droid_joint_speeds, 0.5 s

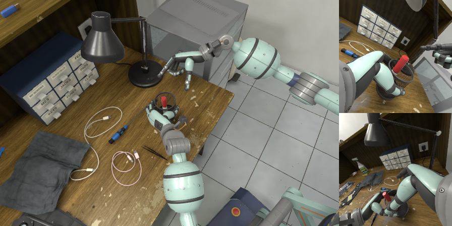R joints 64 22 -42 64 89 -59 24, 705 -44 205, -21 79 -58, 97 26 1, 69, tips 15 -11 123, 16 103 125, 6 44 79, -10 40 66. L joints 34 9 -32 89 6 -44 93, 702 0 98, 45 -78 -43, -87 -50 0, 73, tips 16 -3 125, 21 -89 126, 4 -92 125, -12 -89 121. Torso joints 319. Camera 291 326 855, 42 -35 -84, -67 -74 -3

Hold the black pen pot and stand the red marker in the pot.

[-0.01, -0.01, -0.02, 0.01, -0.02, 0.00, -0.08, 0.40, -0.001, 0.019, 0.001, 0.000, -0.026, 0.004, 0.001, 0.002, -0.008, 0.000, 0.000, 0.000, -0.01, 0.10, -0.03, 0.06, -0.03, 0.00, 0.11, 0.40, 0.000, 0.000, 0.000, 0.000, 0.000, 0.000, 0.000, 0.000, 0.000, 0.000, 0.000, 0.000, 0.003]
